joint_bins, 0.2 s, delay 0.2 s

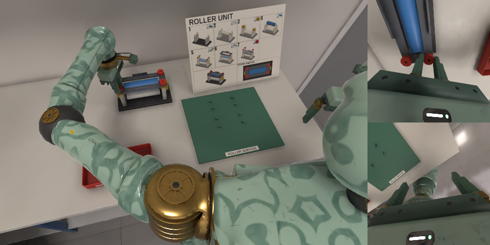R joints 107 49 -87 132 -115 114 -130, 350 -177 1067, 0 0 -100, -9 -100 0, 110. L joints 81 66 -71 73 120 -113 130, 506 509 978, 0 -1 -100, -100 6 0, 24. Torso joints 330. Base. Camera -5 225 1584, 52 3 -85, 7 -100 0

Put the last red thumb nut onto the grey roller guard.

128 128 128 128 128 128 128 255 123 127 135 128 126 126 49 1 129 128 128 128
